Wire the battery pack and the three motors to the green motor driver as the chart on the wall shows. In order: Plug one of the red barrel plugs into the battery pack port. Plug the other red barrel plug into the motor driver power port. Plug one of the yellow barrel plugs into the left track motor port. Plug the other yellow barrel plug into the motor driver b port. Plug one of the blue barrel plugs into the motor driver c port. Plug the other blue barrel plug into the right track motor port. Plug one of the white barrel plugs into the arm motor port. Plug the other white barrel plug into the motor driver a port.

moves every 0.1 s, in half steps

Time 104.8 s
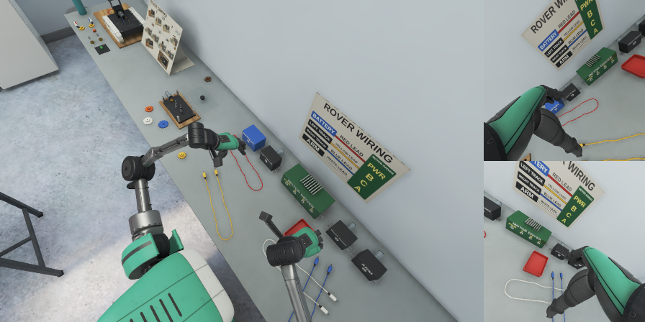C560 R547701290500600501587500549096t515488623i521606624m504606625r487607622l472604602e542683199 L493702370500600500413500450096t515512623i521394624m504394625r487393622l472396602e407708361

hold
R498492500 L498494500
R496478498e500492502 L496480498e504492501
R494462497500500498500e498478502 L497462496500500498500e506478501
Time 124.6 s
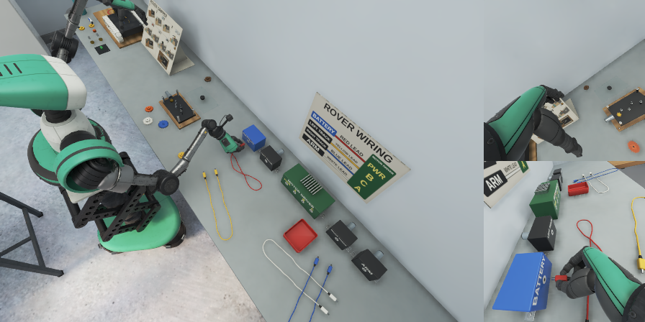C560 R508768430555572542536525410002t516534625i516558626m507545566r490542558l478541553e423744364 L381671529500600501419500441096t515512623i521394624m504394625r487393622l472396602e303683510

R518498516
R517498512500500500500
R513498508
R509500507
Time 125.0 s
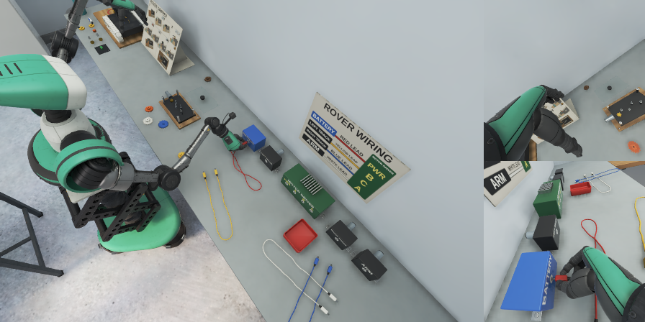C560 R511768432555572542535525410002t515534625i516558626m507545566r490542558l478541553e424741368 L381671529500600501419500441096t515512623i521394624m504394625r487393622l472396602e303683510

R505498507
R503500506
R503500504t502508498i501492498
Rt503509498i502490497
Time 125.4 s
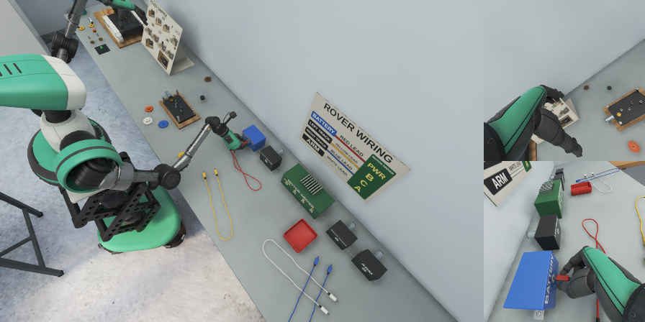C560 R511768433555572542535525410001t514535625i516559626m507545566r490542558l478541553e425741369 L381671529500600501419500441096t515512623i521394624m504394625r487393622l472396602e303683510

Rt503509497i502489496m500500499r500501499l500500499
Rt503510497i502487496m500500498
Rt503512496i502487495m500500497r499501498l500501498
Rt503513496i502486495
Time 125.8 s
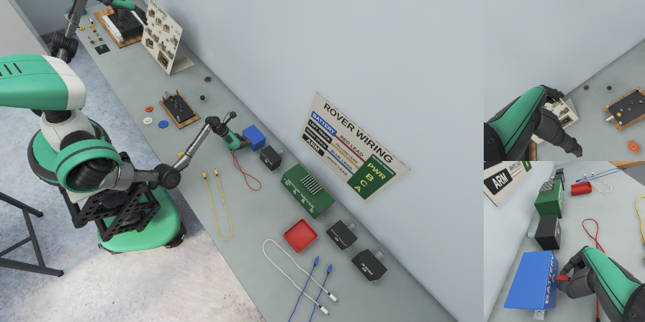C560 R511768433555572542535525410001t514535625i516558626m507545564r490543557l478542552e425740370 L381671529500600501419500441096t515512623i521394624m504394625r487393622l472396602e303683510

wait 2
Rt504522492i504478491m500500501
R502500502t506533484i507468483l501499501
R501500508t507536482i508465480l501500500
R502498512500498500500m500500499
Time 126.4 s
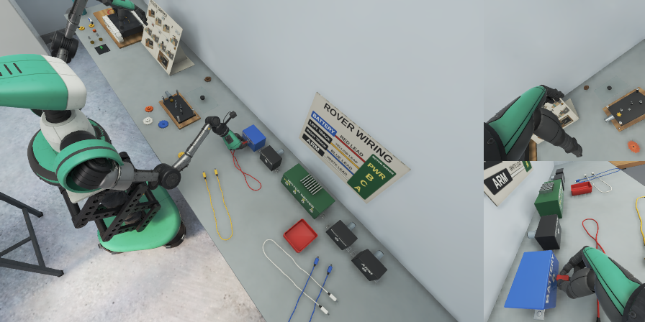C560 R511768433555573542535525410000t514537624i516558626m507545564r489543556l478541552e425740370 L381671529500600501419500441096t515512623i521394624m504394625r487393622l472396602e303683510

R504498517i508464480
R506498517i507465480
hold
hold
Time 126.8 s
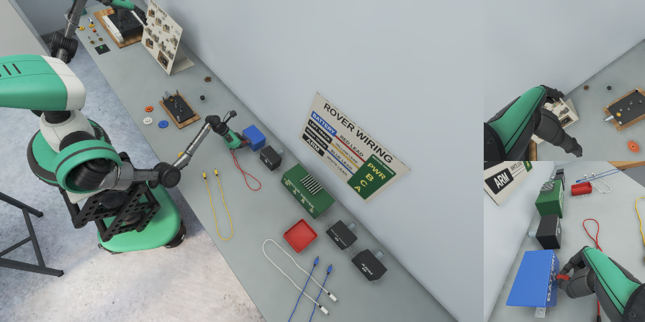C560 R511768434555573541535525410000t515538624i516559626m507545563r489543556l478542551e425739371 L381671529500600501419501441096t515512623i521394624m504394625r487393622l472396602e303683510

Rt506533483i508464480
hold
hold
R510500513502492498500
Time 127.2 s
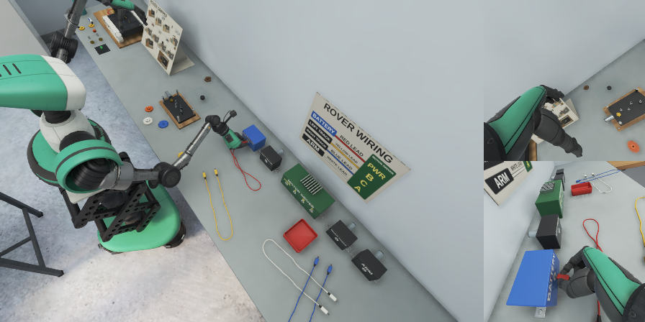C560 R511768434555573541535524410000t515538624i516559626m507545563r489543556l478542551e425739371 L381671529500600501419501441096t515512623i521394624m504394625r487393622l472396602e303683510

R514498514502486498500
R514500514
R512500516t508530485
R512502518
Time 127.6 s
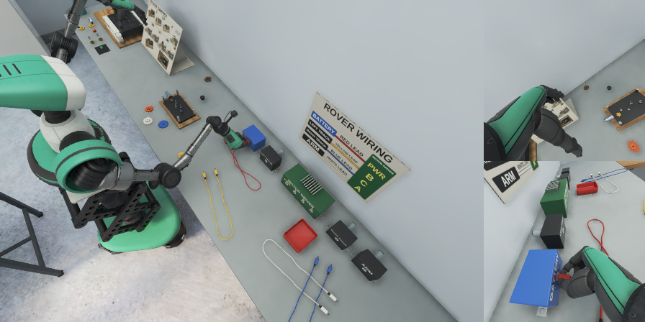C560 R513767435553573544540525412000t513540623i515560626m507545563r489543556l478542551e425739370 L381671529500600501419501441096t515512623i521394624m504394625r487393622l472396602e303683510

R510502517
hold
Rt506532483i508462479
hold
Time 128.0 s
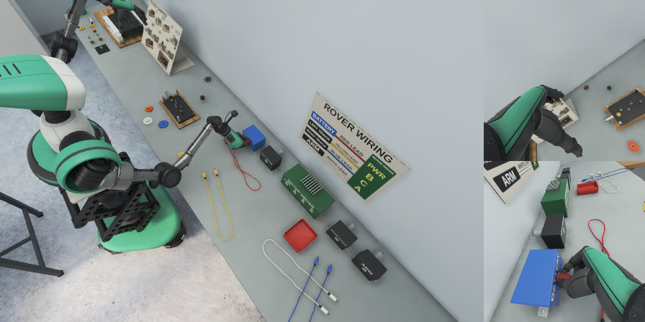C560 R513767435553573544540525412000t513540623i515561626m507545563r489543556l478542551e426739371 L381671529500600501419501441096t515512623i521394624m504394625r487393622l472396602e303683510

hold
Rt508530485
R502502512t507522490i506469486
R502502502t502508497i502489497e505500491
R499500492t500499500i500501500
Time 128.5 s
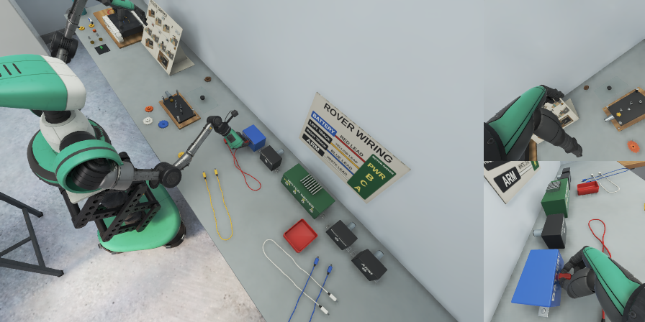C560 R513767435553572544540525412000t511541622i515562627m507545563r489543556l478542551e426739370 L381671529500600501419501441096t515512623i521394624m504394625r487393622l472396602e303683510

R499500492500498500500t500499500
Rt500499500i500501500
R497494496t500499500i500502500
R493488491t500494500i499505499m500500502r500499501l500499501
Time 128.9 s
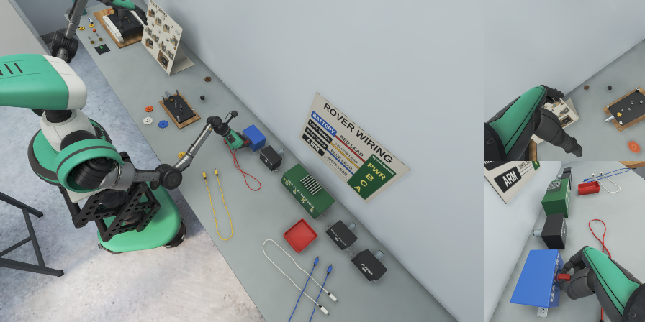C560 R513767435552572545541525412001t511538623i515564627m507545563r489543556l478542551e426740369 L381671530500600501419500441096t515512623i521394624m504394625r487393622l472396602e303683510

R487476488500498500500t502489501m500498504r500498504l500500503
R480466485500494500500t503490501i500502499m500499507r500499503l501498505
R470464482498482498500m500500504r501497504l500499503
R462472479497470496500t502498501m500500503r500499505l501498503
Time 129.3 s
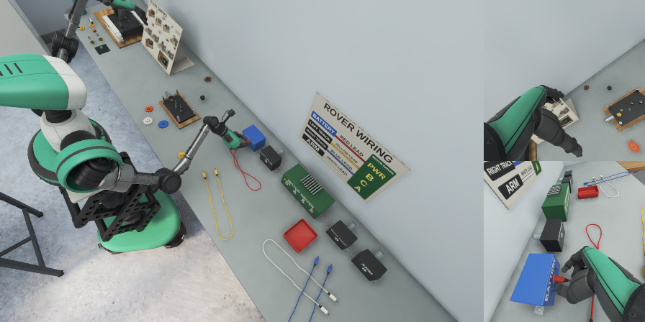C560 R509761432550572547546524414013t514527624i515568625m507543569r490540560l478540555e425742363 L381671529500600501419500441096t515512623i521394624m504394625r487393622l472396602e303683510

R462482481495464493500i500499500m499500502l501499503
R466490483495462493500r500501503l501499503
R469496488497460494500m500500502r500500502l500500502e493508429
R473500488497460494500m500500502
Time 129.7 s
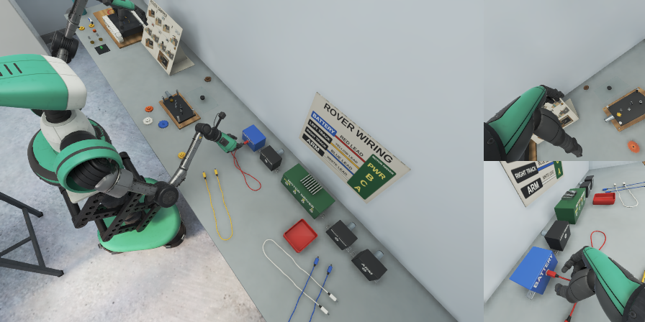C560 R502759428540572557567519429013t515527625i515568626m506543571r490540565l479539559e423746349 L381671529500600501419500441096t515512623i521394624m504394625r487393622l472396602e303683510

R475502491497460494500m500500502r500500501
R477504491497460494500m500500502
R481504493497460494500
R482506496499460494500
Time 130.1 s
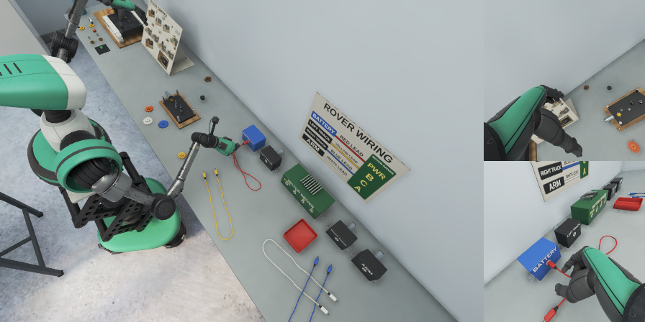C560 R497759427527572564585514449013t515527625i515567625m506543573r490540566l479539559e422745337 L381671529500600501419500441096t515512623i521394624m504394625r487393622l472396602e303683510

R484508498499460492500m500501501
R486510496499460492500
R488508498499462492500e507476448
R490508501501462494500
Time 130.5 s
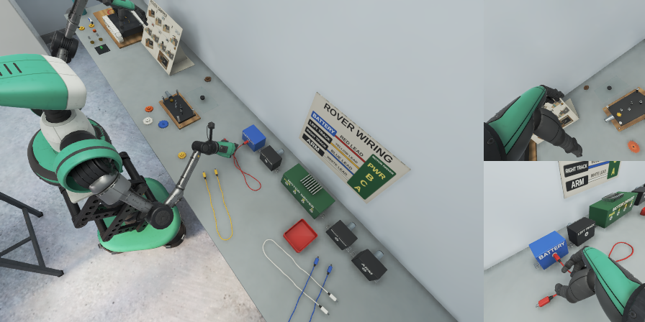C560 R494761427512571569596508474013t515527625i515567625m506544574r490540566l479539559e422742326 L381671529500600501419500441096t515512623i521394624m504394625r487393622l472396602e303683510

R490512501501460494500
R492514501501460492500
R494514503501462492500
R494512503501464494500
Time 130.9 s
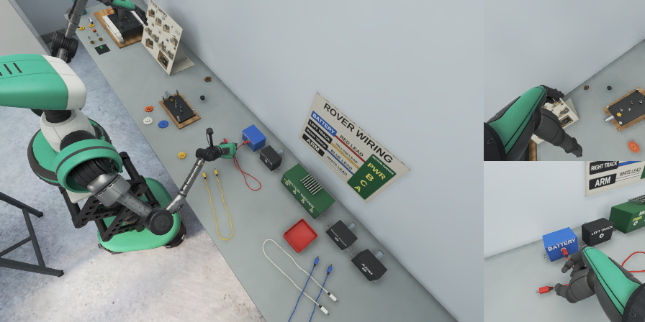C560 R491764428497571571600503501013t515527625i515567625m506544574r490540566l479539559e425737319 L381671529500600501419500441096t515512623i521394624m504394625r487393622l472396602e303683510

R496510503501468494500
R498508502501474496500
R498506502501482496500
R500502500500490498500
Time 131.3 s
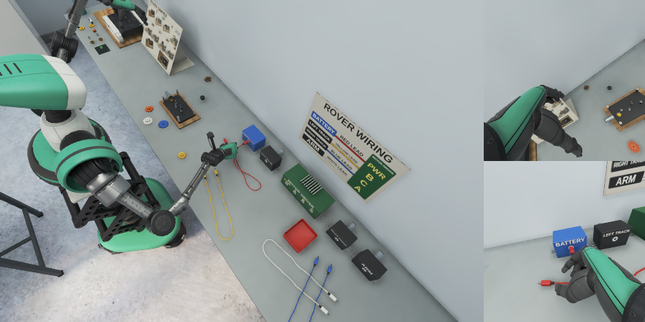C560 R490765428486571569598500520013t515527625i515567625m506544574r490540566l479539559e428732317 L381671529500600501419500441096t515512623i521394624m504394625r487393622l472396602e303683510

hold
hold
hold
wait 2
R497504510
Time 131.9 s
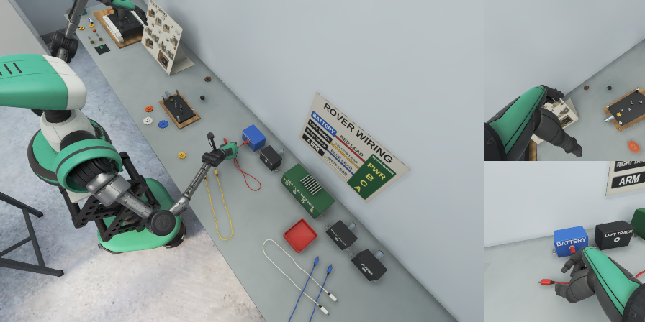C560 R490766428485571569598500521013t515527625i515567625m506544574r490540566l479539559e428732317 L381671529500600501419500441096t515512623i521394624m504394625r487393622l472396602e303683510

R495508522
R493516539
R491522551
R490532549
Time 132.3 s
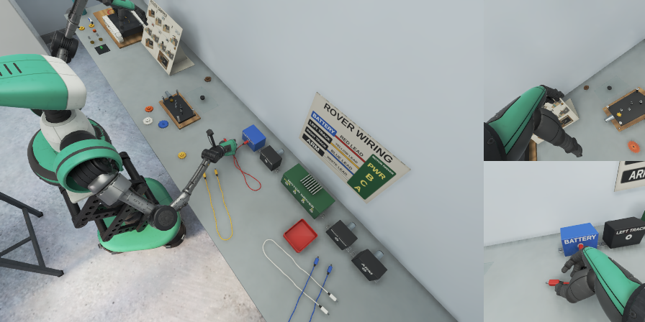C560 R489769437485571569598500522013t515527625i515567625m506544574r490540566l479539559e428736323 L381671529500600501419500441096t515512623i521394624m504394625r487393622l472396602e303683510

R493534537
R495534520
R497526506
R500520498
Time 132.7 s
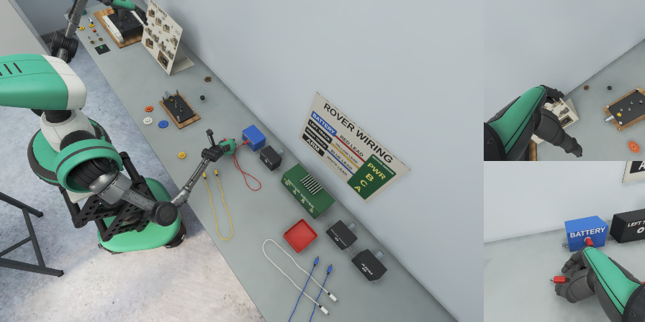C560 R488776440485571569598500522013t515527625i515567625m506544574r490540566l479539559e427739328 L381671529500600501419500441096t515512623i521394624m504394625r487393622l472396602e303683510

R500512498
hold
hold
R500506500i500499500
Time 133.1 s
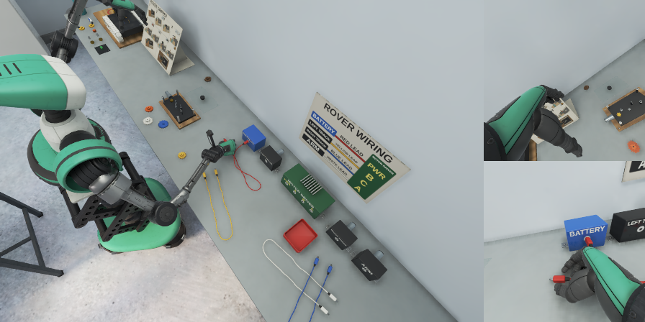C560 R488776440485571569598499522013t516527625i515567625m506544574r490540566l479539559e426740328 L381671529500600501419500441096t515512623i521394624m504394625r487393622l472396602e303683510

hold
Rt498500500
Rt497500499
Rl501500501
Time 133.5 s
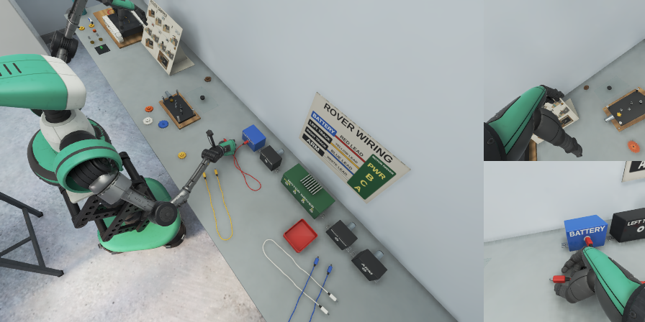C560 R488776440485571569598499522013t516526624i515567626m506544574r490540566l479539559e426740329 L381671529500600501419500441096t515512623i521394624m504394625r487393622l472396602e303683510

R500504500t498505500i500495500
R498500500t499504500i500495500
Rt499505500i500494500
R500500500t499505500i501494500
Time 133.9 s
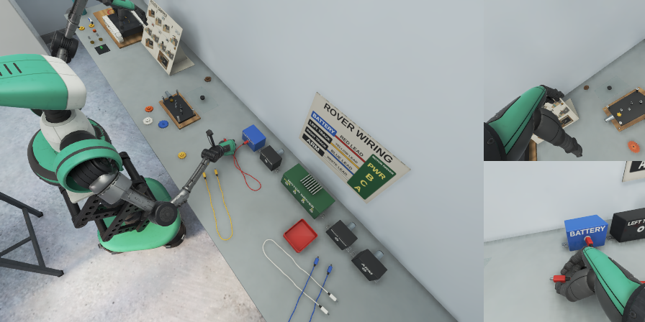C560 R488776440485571569598500522008t516530624i515562626m506544574r490540566l479539560e426740328 L381671529500600501419500441096t515512623i521394624m504394625r487393622l472396602e303683510

Ri501494500
Rt499505500i501494500
Rt499502499i500497499l500500499
Rt500508498i501492497m500500499r500500499
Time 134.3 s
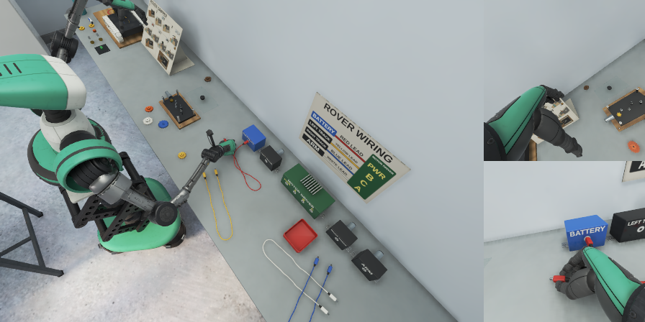C560 R488776440485571569598500522003t516532625i516558626m506544574r490540566l479539560e426740329 L381671529500600501419500441096t515512623i521394624m504394625r487393622l472396602e303683510

Rt500513496i502487495m500500497r500500497l500500497
Rt499510498i501491498
Rt499508498i501493498m500500497r500500497l500500497
Rm500500497r500500497
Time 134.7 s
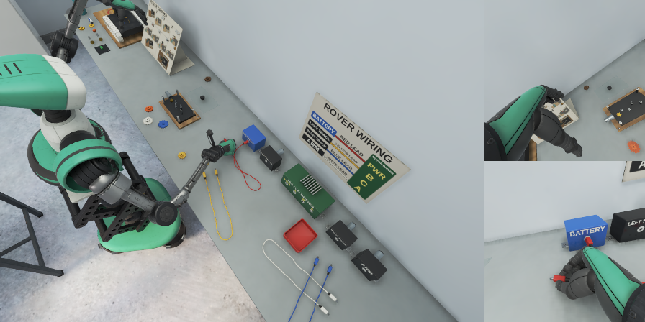C560 R488776440485571569598500522002t516533625i516557626m506544571r490540563l479539556e426740329 L381671529500600501419500441096t515512623i521394624m504394625r487393622l472396602e303683510

R500496500m500500497r500500497l500500498
R500490500m500500497r500501498l500501498
R500478498m500500497
R502464498r500501499
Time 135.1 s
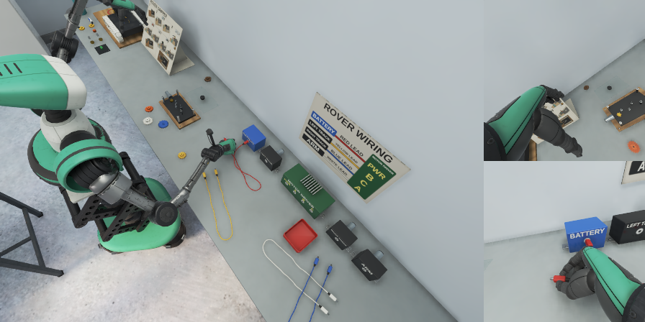C560 R488773440485571569598500521002t515533625i516557626m507544567r490541560l478540554e427739328 L381671529500600501419500441096t515512623i521394624m504394625r487393622l472396602e303683510

R508446487500506500500e510484483
R514430472500514500500
R523424450500522500500
R533424436500530500500t500509497i501491497r500501499l500500499
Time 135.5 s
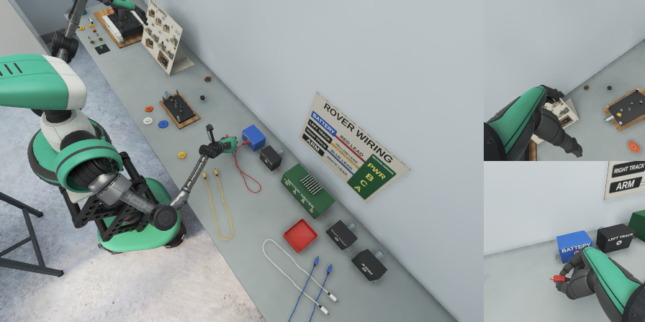C560 R492760433493571570599500510002t515533625i516557626m507544566r490541560l478540554e428736324 L381671529500600501419500441096t515512623i521394624m504394625r487393622l472396602e303683510

R538430424500536500500t501510497i502490497m500500499r500501498l500501499
R541434421500538500500t501511497i502489497m500501498l500501498
R545444421500538500500t501512497i502487496m500501498r499501498e498482467
R547456419500538500500t501514496i502486495m500501498l500501498e499482474
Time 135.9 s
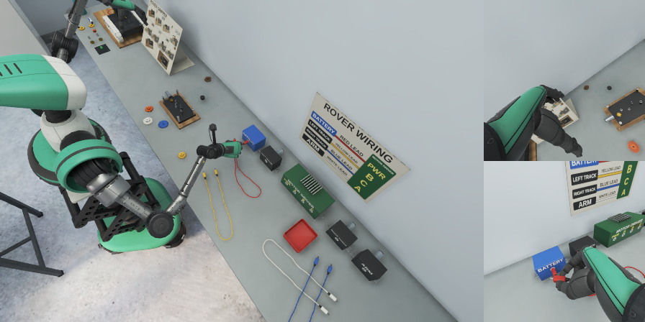C560 R501747417511571570599500484002t515533625i516556626m507545564r490542557l478541552e427733316 L381671529500600501419500441096t515512623i521394624m504394625r487393622l472396602e303683510

R548466422500540500500r500501498e497486479
R548476422500540500500m500500499r500501499e496492485
R550484422500540500500e497496492
R550496422500540502500e499502496
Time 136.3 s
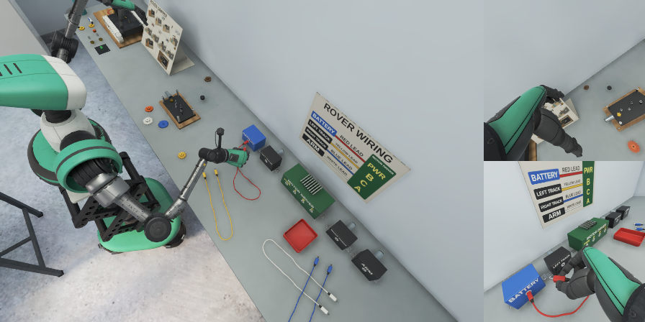C560 R511743401530570564591500458002t515533625i516556626m507545563r490543556l478542551e426731313 L381671529500600501419500441096t515512623i521394624m504394625r487393622l472396602e303683510

R554502424500540500500e498502502
R554510424500540500500e499504506
R556516425500540500500e501506510
R558526423500540500500e504510515
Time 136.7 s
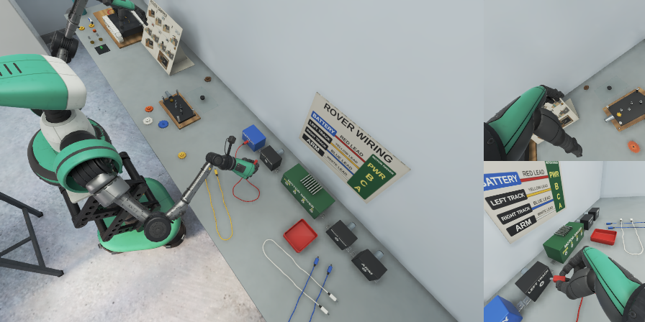C560 R523745385546570554576501435002t515533625i516556626m507545563r490543556l478542551e426732313 L381671529500600501419500441096t515512623i521394624m504394625r487393622l472396602e303683510

R562536425498540500500e505510521
R562548427498538500500e507512527
R561554431500536500500e508512531
R561560433500536500500e511514538
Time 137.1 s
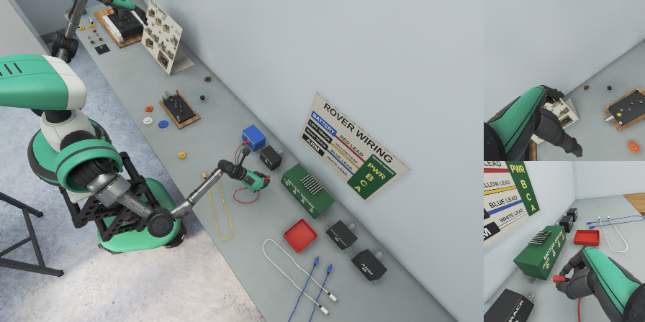C560 R536755370558571541557501418002t515533625i516556626m507545563r490543556l478542551e427734318 L381671529500600501419500441096t515512623i521394624m504394625r487393622l472396602e303683510

R559560447500532498500e516512548
R556558471500526498500e521508559
R545546492498520500500e523502559
R533532508498514500500
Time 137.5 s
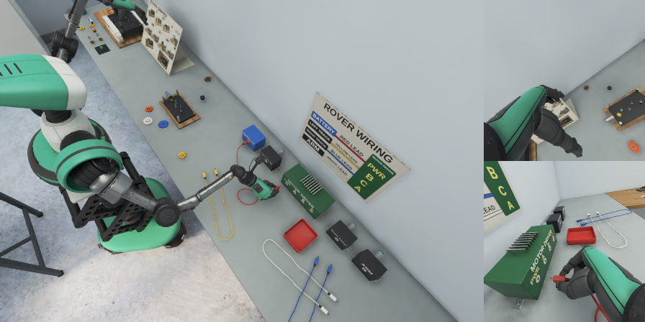C560 R547765364564571530542500409002t515533625i516556626m507545563r490543556l478542551e431735329 L381671529500600501419500441096t515512623i521394624m504394625r487393622l472396602e303683510

R521520513
R513512510500504500500
R505506505t501511497i502490497m500500499
R502502502t501507498i501493498m500499500l501499501
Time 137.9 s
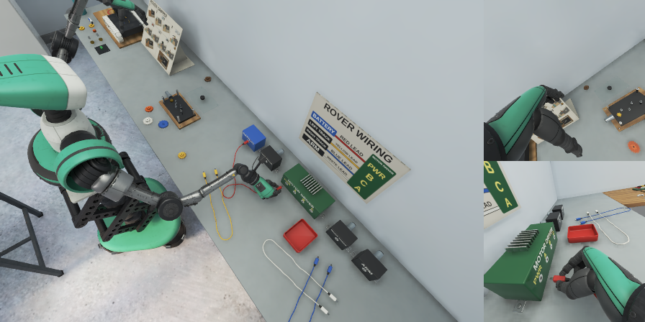C560 R549768366565571528539500408002t516533625i517557626m507545563r490543556l478542551e433735335 L381671529500600501419500441096t515512623i521394624m504394625r487393622l472396602e303683510

Rm500499502r500499501
Rr500499502l501499502
Rt500508498m500500502
hold
hold
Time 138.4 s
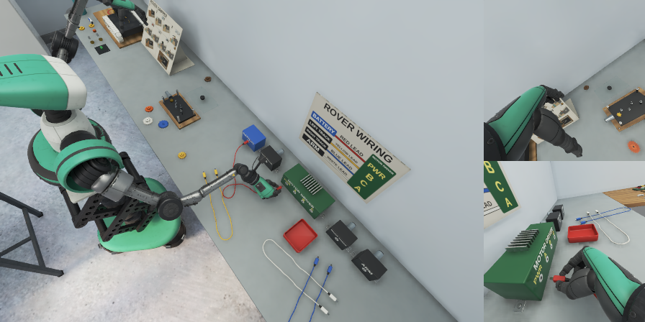C560 R549768366565571528539500408002t516533625i516557626m507544565r490542558l479541553e433735335 L381671529500600501419500441096t515512623i521394624m504394625r487393622l472396602e303683510

R510498503500494500500
R517496506500488502500
R521496509500490502500
R517496510
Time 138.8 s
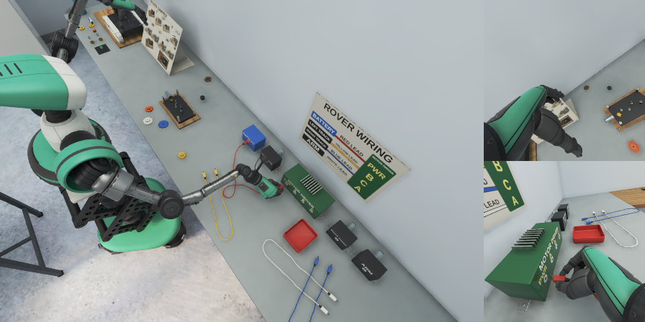C560 R552767367563571531544500410002t516533625i516557626m507544565r490542558l479541553e434733336 L381671529500600501419500441096t515512623i521394624m504394625r487393622l472396602e303683510

R513498512
R511498507
R509500507
R507500507
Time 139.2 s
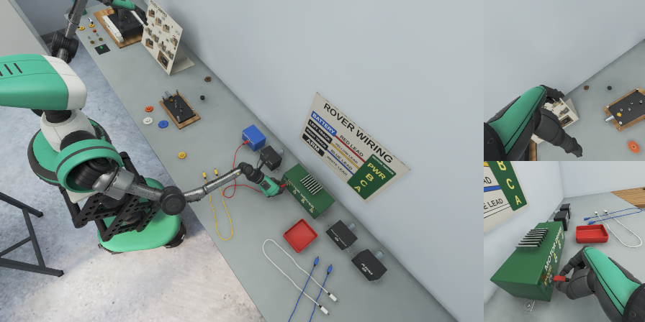C560 R554768369563571531544500410002t515533625i516557626m507544566r490542558l479541553e436732339 L381671529500600501419500441096t515512623i521394624m504394625r487393622l472396602e303683510

R505500507
Rt501509498i501491497
Rt502510497i502490496
R501500504t502511497i502488496m500500499r500500499l500500499
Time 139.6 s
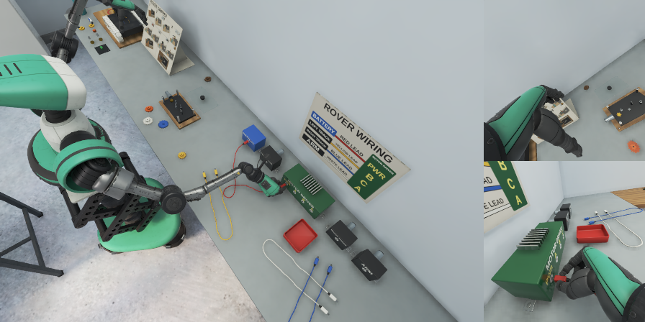C560 R555767370563571531544500410001t515534625i516557626m507544566r490542558l479541553e436732340 L381671529500600501419500441096t515512623i521394624m504394625r487393622l472396602e303683510

Rt502512496i502487495m500500498r500501498l500501499
Rt502513496i502486495l500501499
Rt503513496i503485495l500501499
Rm500501499
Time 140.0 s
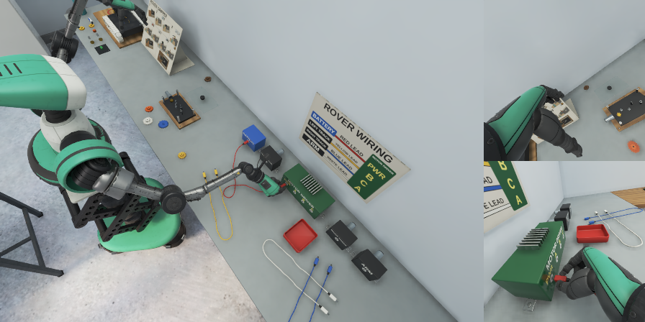C560 R555768370563571531544500410001t515534625i516557626m507545564r490543557l478542551e436732340 L381671529500600501419500441096t515512623i521394624m504394625r487393622l472396602e303683510

hold
Rt503522492i503477490
Rt505533485i506466481m500499501l501499501
R501500506500500498500t505536482i506464478m500499500l500499500
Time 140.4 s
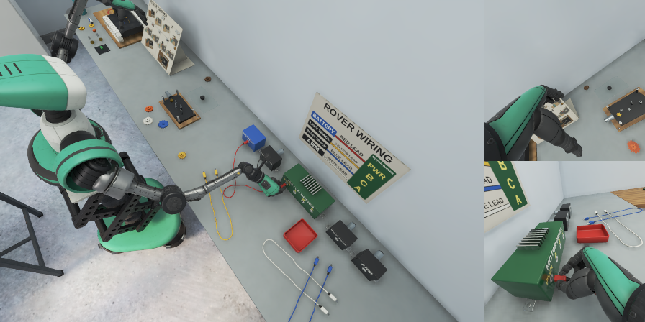C560 R555768370563571531544500410001t515535624i517556626m507545564r490543556l478541552e436732340 L381671529500600501419500441096t515512623i521394624m504394625r487393622l472396602e303683510

R500498514500504498500t506536482i507463478
R502500518l500500499
R503500521500504500500i508464479
R504502519
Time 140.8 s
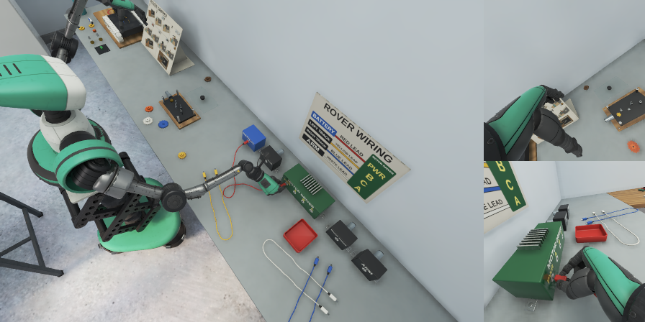C560 R554767371564571528541500409000t515535624i516556626m507544563r490543556l478541551e437732342 L381671529500600501419501441096t515512623i521394624m504394625r487393622l472396602e303683510

hold
hold
R510500515502494500500
R514500518502490500500
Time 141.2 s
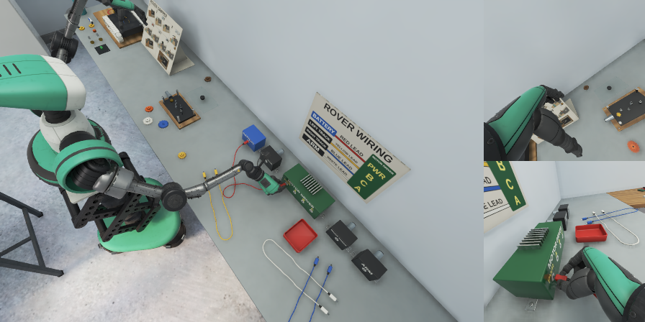C560 R555767371563572529542500409000t514536624i516557626m507544563r490543556l478541551e437731343 L381671529500600501419501441096t515512623i521394624m504394625r487393622l472396602e303683510

R516500520502490498500
R515504524t507534483m500501499r500500499
R513506526t506534483
R513506524
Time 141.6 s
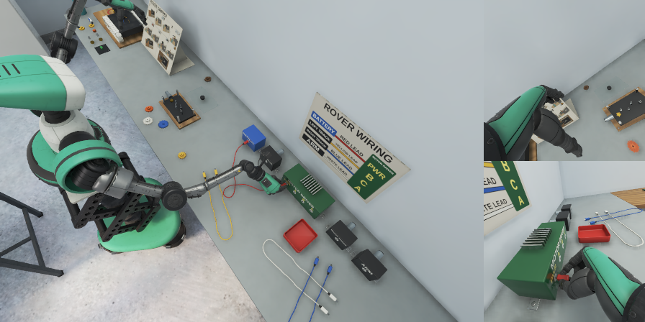C560 R556767372563571530544500410000t510539623i515559627m507545562r490543556l478541551e438731344 L381671529500600501419501441096t515512623i521394624m504394625r487393622l472396602e303683510

hold
R509506521
hold
hold
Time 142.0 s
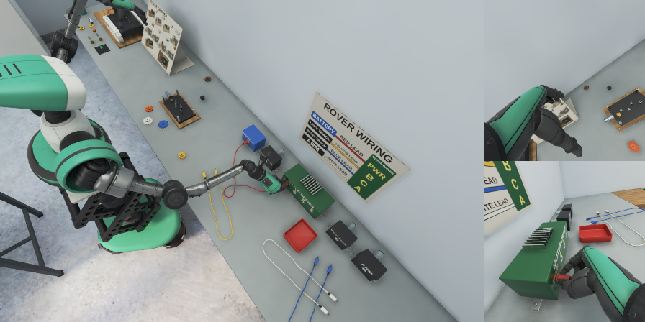C560 R557767372563571531544500410000t509540622i515560627m507546562r490543556l478541551e438730345 L381671529500600501419501441096t515512623i521394624m504394625r487393622l472396602e303683510

hold
R501502506t505516494i504478492
R499498496t500499500i500499500
R499498494i500501500
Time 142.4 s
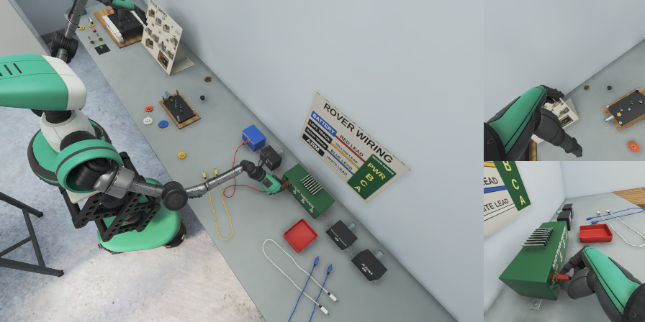C560 R557767372563571532545500411001t509538623i516561627m507545562r490543556l478541551e438731343 L381671529500600501419500441096t515512623i521394624m504394625r487393622l472396602e303683510

Rt500499500i499501500
R496494498t500499499i499502499
R493486495t500498499i499502499
R485474490t503491501i500507499m500499504r500499504l500499501
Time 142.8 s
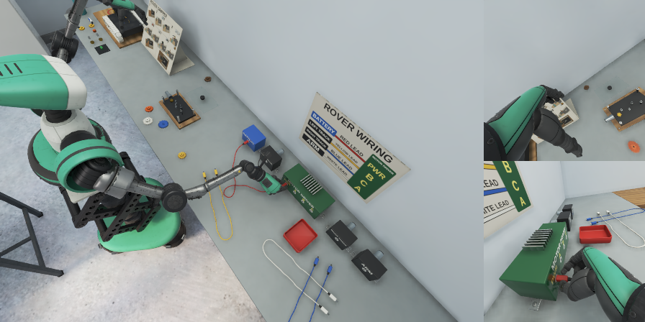C560 R556766371563571532545500411003t509536622i515564626m507545562r490543556l478541551e437731342 L381671529500600501419500441096t515512623i521394624m504394625r487393622l472396602e303683510

R476464487500496500500t504490502i500505499m500500505l501498505
R453458488500486500500t504493501i500502499m500497506r500498507l501499504e477508426
R432456493500476500500t503497501m499499506l501499506
R419462500500466502500i500499500m499501504r500501503
